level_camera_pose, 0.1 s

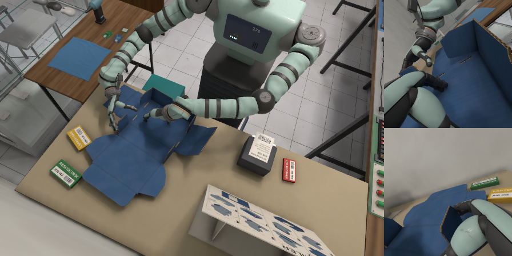R -190 854 476, 79 37 -50, -54 2 -84, 81, tips 13 -16 100, 19 100 99, 3 96 102. L -69 891 499, -2 100 5, 98 3 -17, 81, tips 13 7 103, 18 -89 104, 4 -90 105. Base. Camera 905, 8 88 47, 100 -9 0
R452713369579537450446502416081t500500500i500500500m500500500 L483723375498600505598503483081t500500500i500500500m500500500 B500500500

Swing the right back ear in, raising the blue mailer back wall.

R454710372581531450446507416081i498495500m499499500 L483726375501600506598500482081t500499500m500500502
